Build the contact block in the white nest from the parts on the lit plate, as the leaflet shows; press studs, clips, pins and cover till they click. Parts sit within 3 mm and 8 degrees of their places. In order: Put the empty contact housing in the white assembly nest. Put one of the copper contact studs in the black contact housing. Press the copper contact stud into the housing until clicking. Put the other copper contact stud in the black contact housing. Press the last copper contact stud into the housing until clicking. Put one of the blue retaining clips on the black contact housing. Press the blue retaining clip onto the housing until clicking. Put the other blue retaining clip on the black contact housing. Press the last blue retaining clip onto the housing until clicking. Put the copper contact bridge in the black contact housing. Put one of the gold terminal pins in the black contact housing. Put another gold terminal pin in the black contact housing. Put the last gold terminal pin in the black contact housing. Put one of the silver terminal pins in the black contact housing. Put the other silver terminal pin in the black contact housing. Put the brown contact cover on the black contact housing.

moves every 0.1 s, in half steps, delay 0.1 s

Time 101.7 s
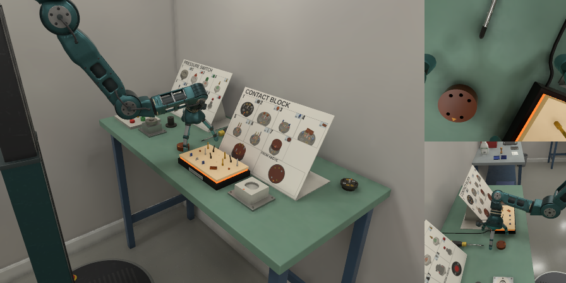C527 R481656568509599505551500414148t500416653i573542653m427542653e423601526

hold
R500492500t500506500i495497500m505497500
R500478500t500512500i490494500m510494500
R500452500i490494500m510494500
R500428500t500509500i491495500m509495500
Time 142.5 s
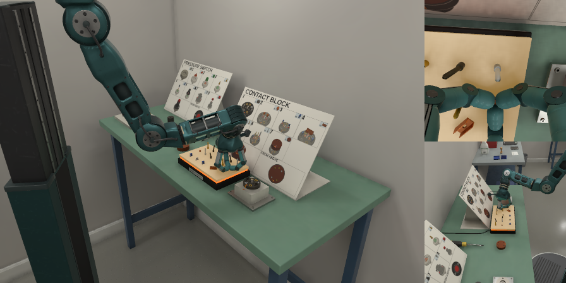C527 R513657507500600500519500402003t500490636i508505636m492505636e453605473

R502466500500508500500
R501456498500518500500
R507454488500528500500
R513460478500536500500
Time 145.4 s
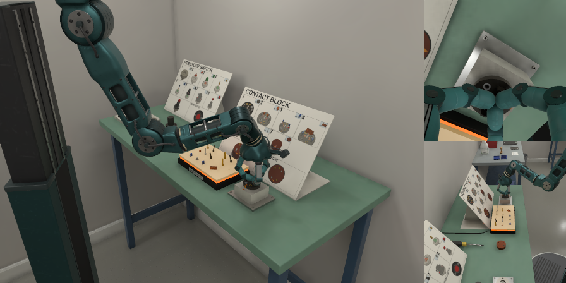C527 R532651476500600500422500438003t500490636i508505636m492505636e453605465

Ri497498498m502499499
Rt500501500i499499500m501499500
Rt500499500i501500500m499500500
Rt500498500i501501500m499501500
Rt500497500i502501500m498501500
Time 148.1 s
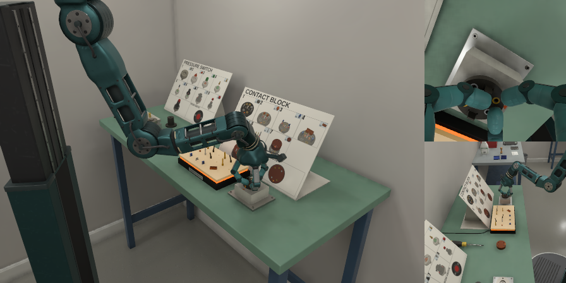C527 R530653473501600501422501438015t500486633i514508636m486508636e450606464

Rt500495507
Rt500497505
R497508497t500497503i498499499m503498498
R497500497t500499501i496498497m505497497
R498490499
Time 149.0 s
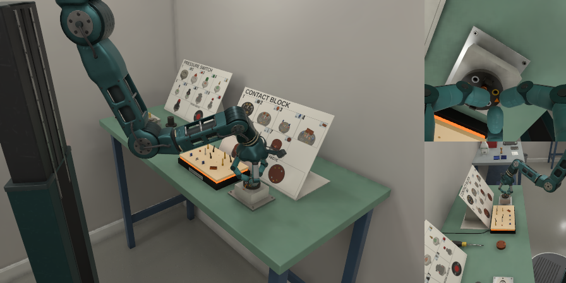C527 R528648474501600500423500436015t500484636i514508636m487508636e451606464

R462492563500478500500
R450498582500472500500
R443500588500468502500
R444500590500466502500
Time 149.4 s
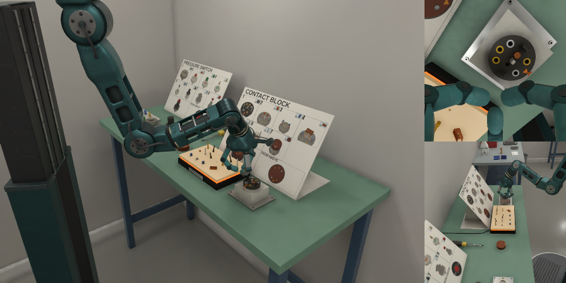C527 R519647490500600500437500422015t500484636i514508636m486508636e445608468

R445500587500466500500
R443500588500466500500
R443500588500466502500
R444500590502466501500
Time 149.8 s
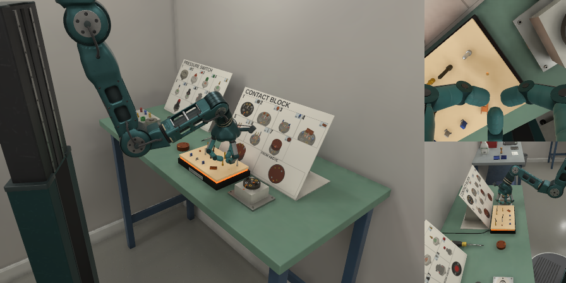C527 R509647506501600499455500411015t500484636i514508636m486508636e441609471

R444500590502468501500
R444500590502468500500
R445500587500466500500
R445502587500466502500
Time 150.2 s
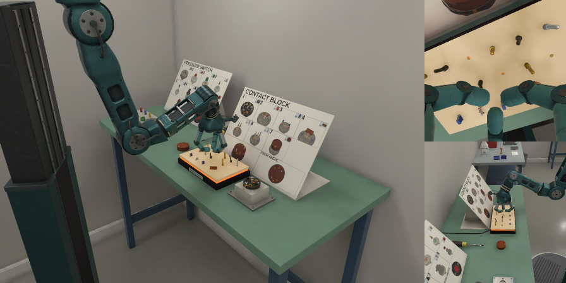C527 R495647528501600499481499402015t500484636i514508636m486508636e439609476

R449506585502468501500
R460524565502472501500
R473544542502478500500
R488544519502488500500
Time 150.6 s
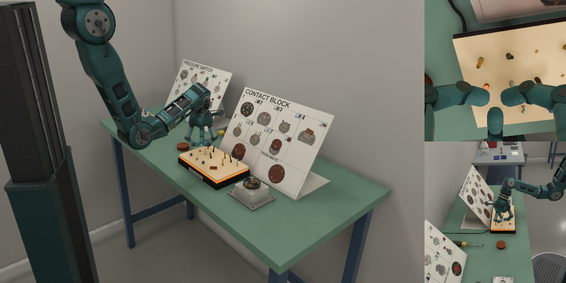C527 R487652542501600499502499400015t500484636i514508636m486508636e439608481

R495534505
R500524498
R501516498
hold
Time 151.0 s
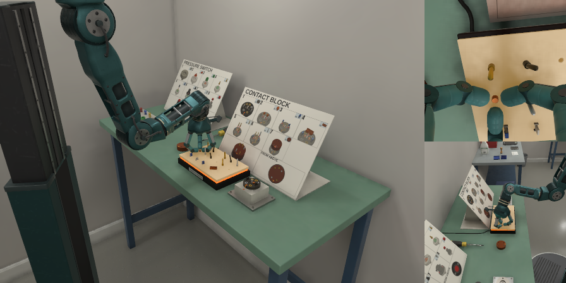C527 R486657542501600500504500400015t500484636i514508636m486508636e438608480

R500502500500500500500
hold
hold
Rt500505500i496498500m504498500
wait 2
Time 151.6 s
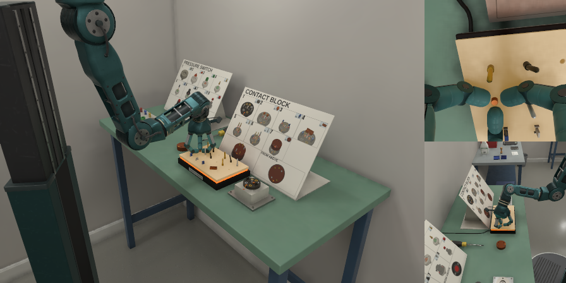C527 R486658542501600500504500400010t500488636i512507636m489507636e438608480

Rt500504500i496498500m504498500
Rt500504501i496498501m504498501
Rt500502501
Rt500500499i499500499m501500499
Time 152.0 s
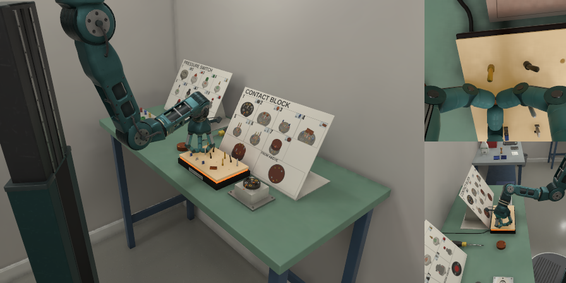C527 R486657542501600500504500400004t500491637i509505637m491505637e438608480

Rt500502497i497498496m503498496
Rt500503497i496498496m504498496
hold
hold
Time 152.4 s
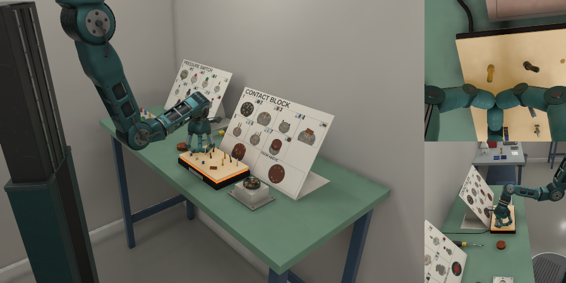C527 R486658542501600500504500400003t500490636i508505636m491505636e438608480

hold
R500494500
R502482500
R503460497t500502499i498499498m503498498
R508442490500498500500
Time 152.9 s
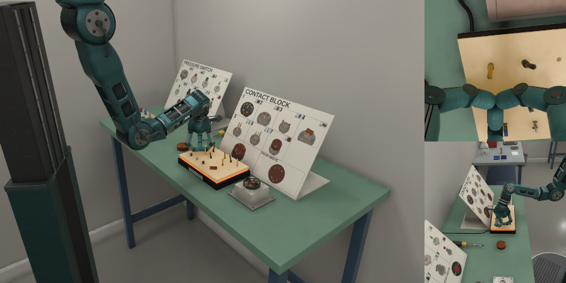C527 R486655542501600500504500400003t500491636i508505636m491505636e439608480

R526446463
R547462433500496500500i497498498
R561482413
R564494408498496500500
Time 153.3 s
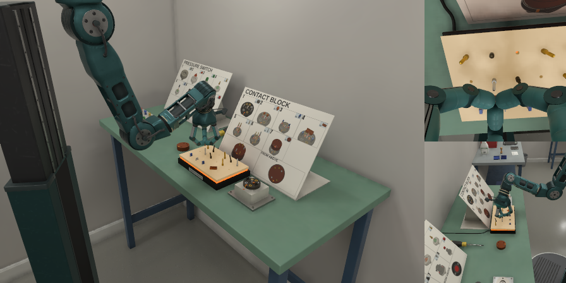C527 R495645530501600501506501400003t500491636i508505636m491505636e442608478

R564500408498496500500
R564502408498496500500
R564502408498496500500
R564500408498496500500
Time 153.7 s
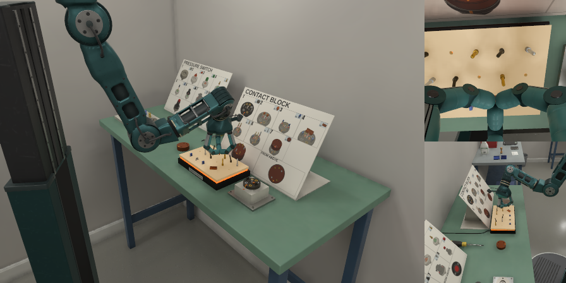C527 R508645510500600500509500400003t500491636i508505636m491505636e449606473

R564498408500496500500
R566500408500496500500
R563500411498496500500
R558500416498496500500
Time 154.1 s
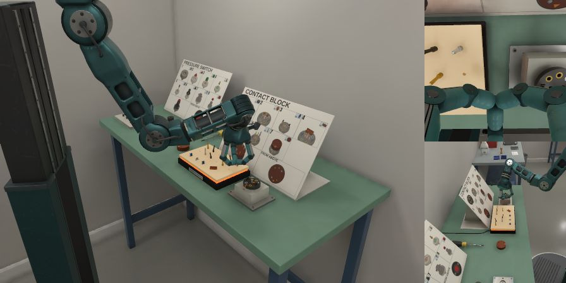C527 R522645491500600501512501401003t500491636i508505636m491505636e460603468

R547504431498496499500
R535508450
R520512472
R510514489
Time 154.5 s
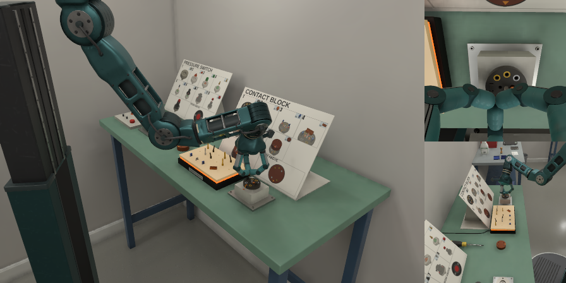C527 R529647480500600500514500401003t500491636i508505636m491505636e466599464

R501512498500500500500
hold
hold
hold
R500504500
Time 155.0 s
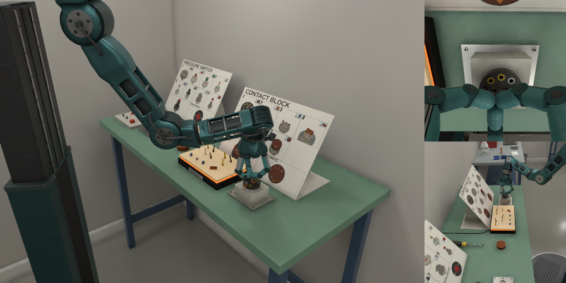C527 R530648479500600500514500401003t500491636i508505636m491505636e466599464

R500508500
R500512500
R500512500
hold
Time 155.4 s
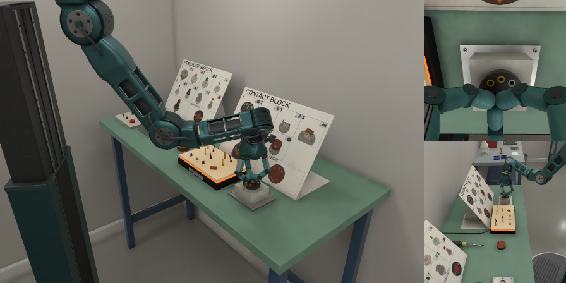C527 R530650479500600500514500401003t500491636i508505636m491505636e466599464

hold
Ri498498499
Rt500501499i499499499m502498498
Rm501499499
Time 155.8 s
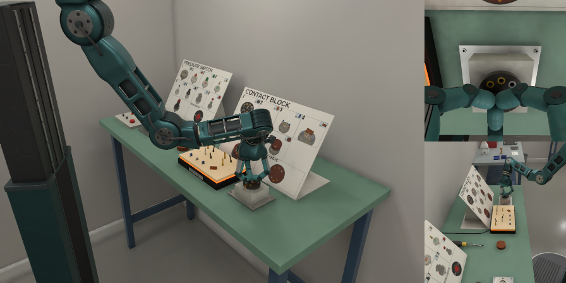C527 R530650479500600500514500401003t500491636i508505636m491505636e466599464

Rt500501500i499500500m501499500
R500500502t500499500i501500500m499500500
Rt500498500i501501500m499501500
Rt500497500i502501500m498501500
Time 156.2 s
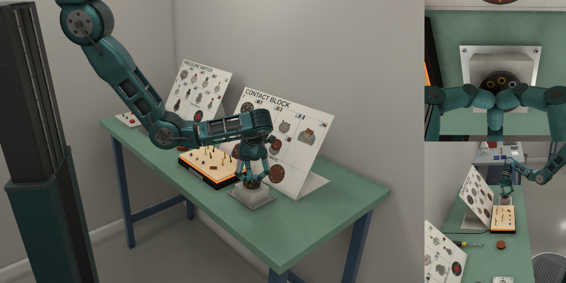C527 R530650479500600500514500401004t500490636i509505636m491505636e466599464

Rt500497500i503502500m497502500
Rt500495500i505503500m496503500
hold
Ri503502501
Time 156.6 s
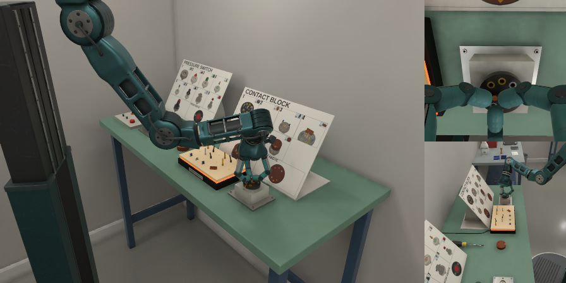C527 R530650479500600500514500401013t500485636i513507636m487507636e466599464

hold
hold
R500496500
R500492500
R500492500
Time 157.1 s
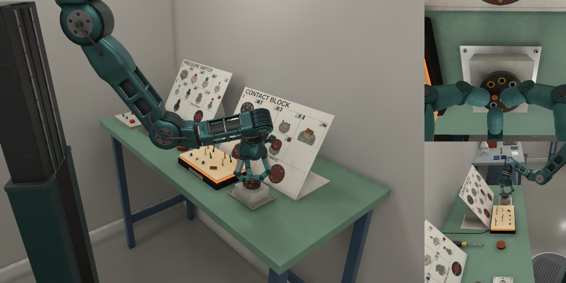C527 R530650479500600500514500401016t500484636i514508636m486508636e466599464

hold
hold
hold
R506500507
R512502516
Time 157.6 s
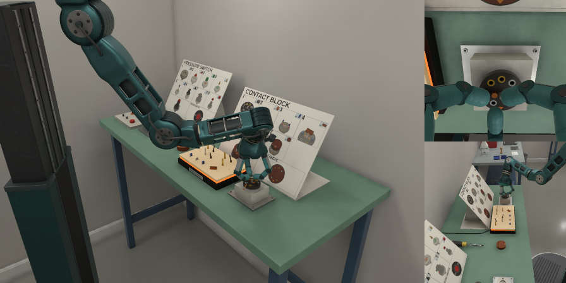C527 R530649480500600500514500401016t500484636i514508636m486508636e467599464

R514508515
R511514512
R505516505
R500516502
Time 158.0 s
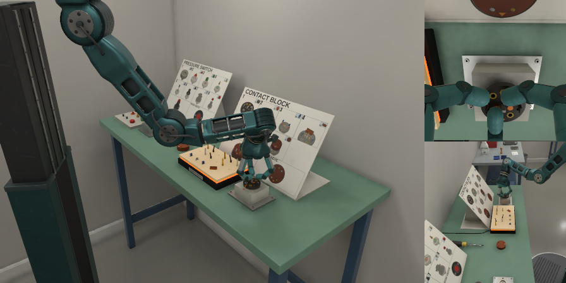C527 R532652482500600500514500401015t500484636i514508636m486508635e469597465

R500516500m499501501
R500518500
R500518500m497501504
Rm497502506
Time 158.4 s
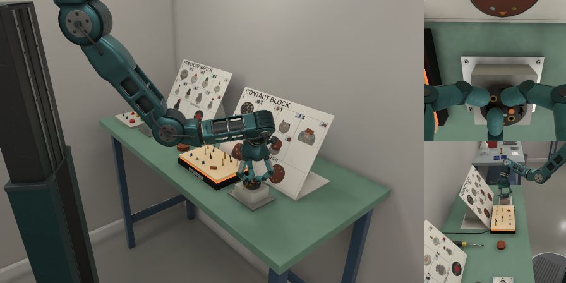C527 R532653482500600500514500401014t500484636i514508636m488507632e469597465

Rm496502507
Rm495503508
R502512501m495503509
R502506501m494503509
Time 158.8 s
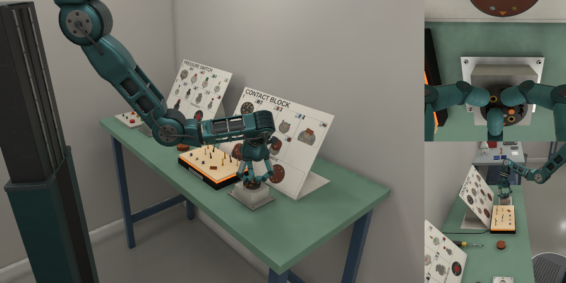C527 R532653482500600500514500401015t500484636i514508636m488507633e469597465

R500500500m494503509
R500492500m494504508
R498484500
R489484505m495503504
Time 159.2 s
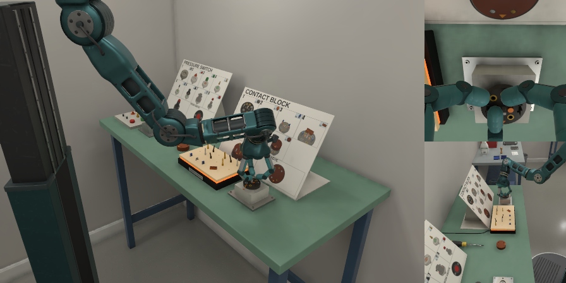C527 R533650483500600500514500401018t500484636i514508636m483510641e469597465

R475488516m499501500
R455494536m503498496
R437498552m504498495
R422502562
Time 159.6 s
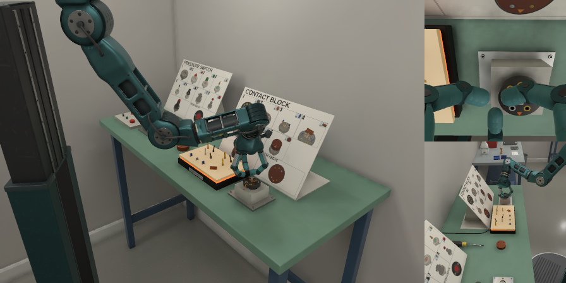C527 R524649489500600500514500401017t500484636i514508636m484509639e461602467

R417500565
R416500568
R416500568
R415502566
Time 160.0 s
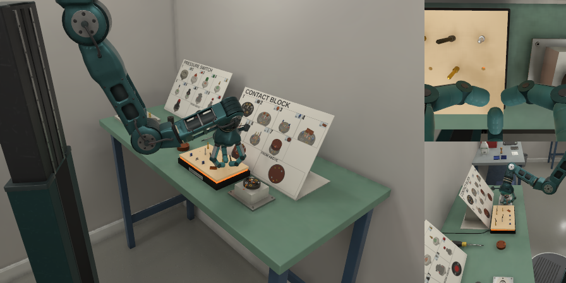C527 R506649504501600500514500401017t500484636i514508636m485509637e446608471

R417502565500502500500
R429512556
R445522544
R467528525
